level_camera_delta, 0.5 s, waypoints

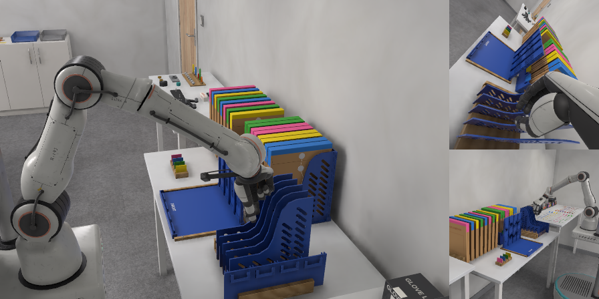R 84 715 1094, 19 98 -1, 4 0 100, 15, tips 22 48 177, 34 84 178, 9 85 178, -14 57 94, -30 56 85. Base. Camera 958, 0 42 91, 100 0 0

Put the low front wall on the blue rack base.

R523579395502464493499t500499500i500501500m500500500r500501500l500500500 B500500500
